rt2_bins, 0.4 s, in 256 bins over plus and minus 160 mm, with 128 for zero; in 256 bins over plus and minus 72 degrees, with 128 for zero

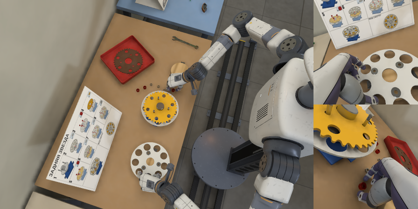R 480 -155 15, 0 0 -100, 96 28 0, 15, tips 15 26 124, 15 68 126, 6 44 74, -10 41 67, -22 39 60. L 472 327 56, 6 -34 -94, -99 -17 0, 49, tips 15 -3 124, 15 -90 125, 6 -43 74, -10 -40 66, -22 -39 59. Base. Camera 449 434 1321, 7 -34 -94, -96 -29 4

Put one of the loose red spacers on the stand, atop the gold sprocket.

0 128 128 128 128 128 128 239 128 132 128 129 121 128 128 128 128 128 128 128 128 128 128 128 128 128 128 128 128 126 128 128 128 128 128 128 128 128 128 128 128 128 128 128 128 128 128 128
